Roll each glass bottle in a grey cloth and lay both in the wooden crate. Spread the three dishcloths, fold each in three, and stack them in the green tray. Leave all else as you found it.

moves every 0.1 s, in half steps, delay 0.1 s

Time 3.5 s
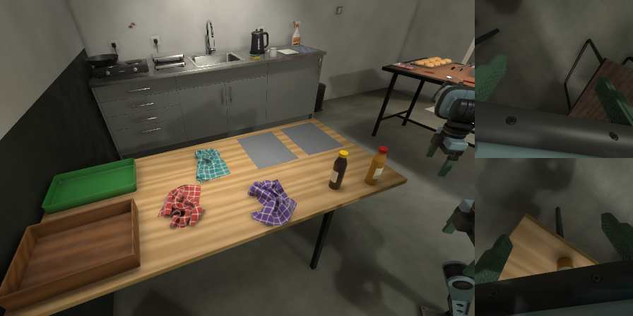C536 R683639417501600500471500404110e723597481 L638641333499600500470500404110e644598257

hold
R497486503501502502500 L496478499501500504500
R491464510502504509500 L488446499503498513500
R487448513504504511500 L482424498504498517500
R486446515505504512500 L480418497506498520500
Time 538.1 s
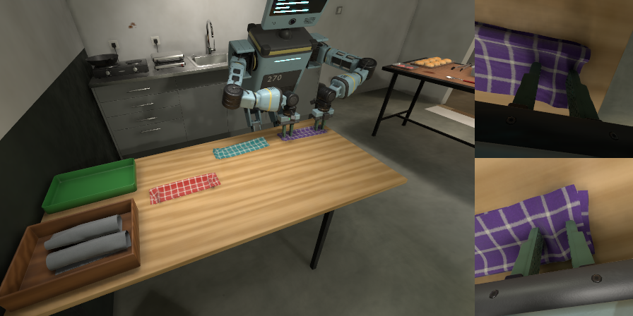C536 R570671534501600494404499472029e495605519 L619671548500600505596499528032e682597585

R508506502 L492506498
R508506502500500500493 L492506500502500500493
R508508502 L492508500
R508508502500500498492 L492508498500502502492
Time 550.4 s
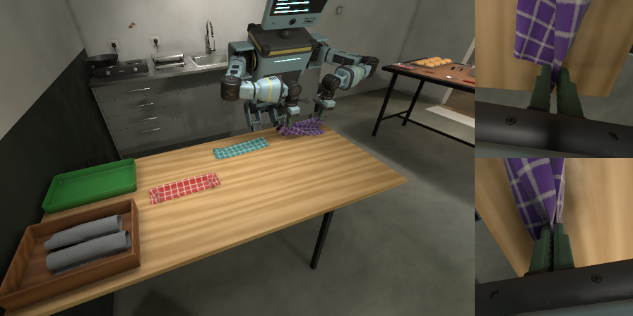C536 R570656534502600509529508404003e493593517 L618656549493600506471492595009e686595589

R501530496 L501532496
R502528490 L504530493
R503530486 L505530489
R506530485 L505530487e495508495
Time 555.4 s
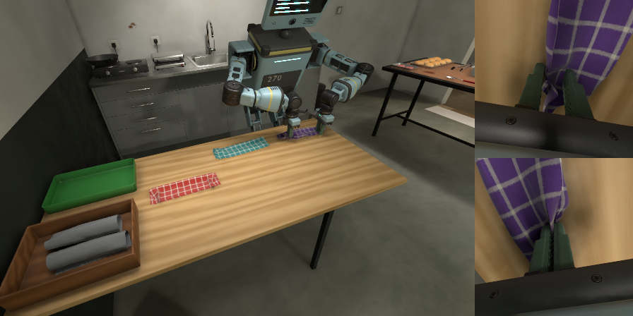C536 R572669530502600508529507404003e495600518 L616672539493600505471493595023e679602584

L498506510
L498506510500500500492
L497508512500500500492
L498508510500500500495
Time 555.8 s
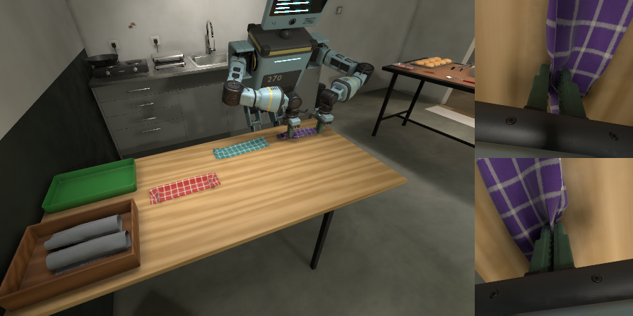C536 R572669529502600508529507404003e495600518 L615671540493600505471493595010e680603584

L498508508502500500495
L501508504
hold
L501506502
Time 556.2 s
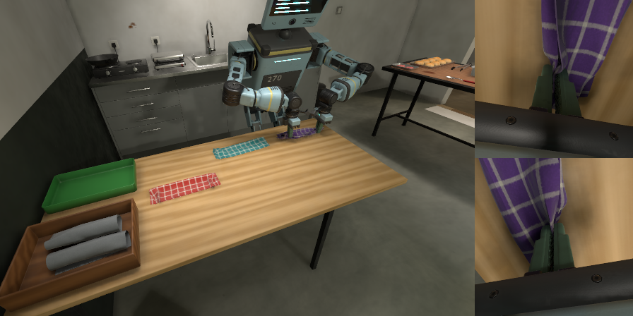C536 R572669529503600508529507404003e495600518 L615671541493600506471492595006e680603584

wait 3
R500496500 L501490504498502500500
R500488500 L500474508
R498476500 L501464506498500500490
R498468500 L501462506
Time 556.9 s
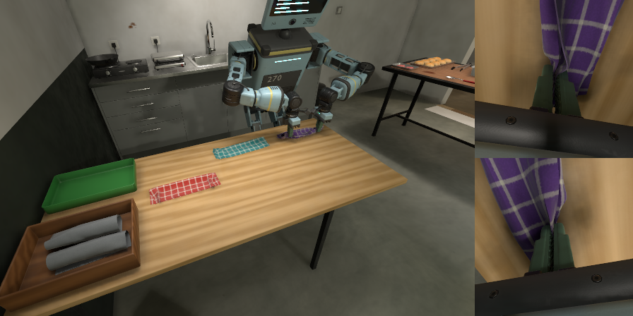C536 R572668529503600508529507404003e495599518 L615669542493600505471493596005e681601585

R500464498 L499460504
R500464500 L499460504
R500464500 L499462506
R500466500e499476498 L499466504
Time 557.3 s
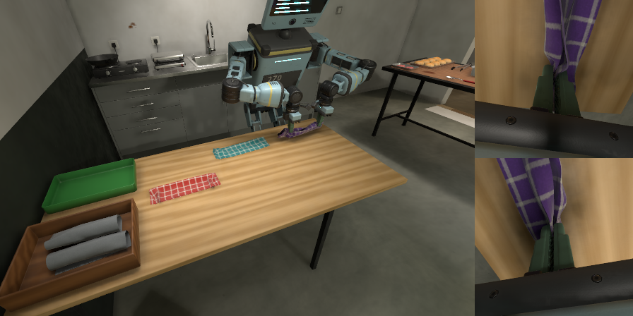C536 R572661529502600508529507404003e494596517 L615660543493600504471494596005e682598585

R500480500 L500478502
R500494500
hold
hold
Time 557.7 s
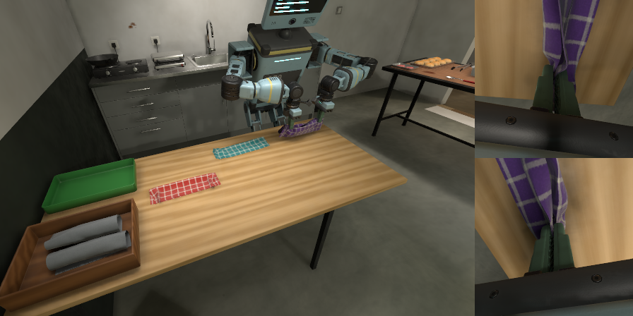C536 R572656529502600508529507404003e494593517 L615656544493600504471494596005e683595585

hold
hold
hold
hold
